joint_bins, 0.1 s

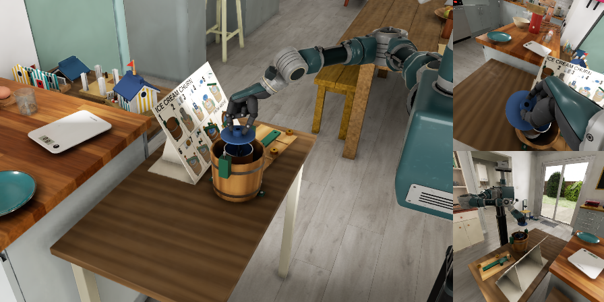R joints 74 67 -79 120 61 -52 67, 526 -148 262, 0 38 -92, 100 0 0, 11, tips 15 30 124, 15 66 125, 6 45 63, -10 43 56, -22 42 51. Torso joints 760. Base. Camera 136 805 890, 34 -75 -56, -91 -42 2

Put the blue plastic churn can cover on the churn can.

127 132 129 120 137 133 114 0 128 128 128 128 128 128 128 128 128 128 128 128 128 128 128 129 128 128 128
